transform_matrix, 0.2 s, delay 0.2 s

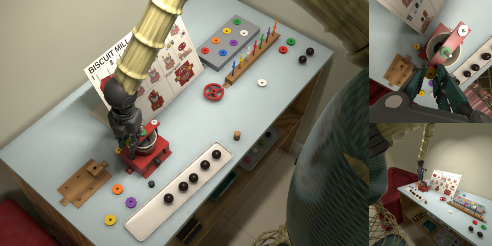R 681 87 958, 0 1 -100, -96 -26 0, 23. Base. Camera 146 552 2062, 33 -46 -83, -81 -58 0
matrix: 0.265 -0.964 -0.004 0.681 -0.964 -0.265 0.014 0.087 -0.014 0.000 -1.000 0.958; gripper: 0.023
base: 0.000 0.000 0.000

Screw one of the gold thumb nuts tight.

matrix: 0.085 -0.996 -0.003 0.682 -0.996 -0.085 0.002 0.086 -0.003 0.003 -1.000 0.960; gripper: 0.017
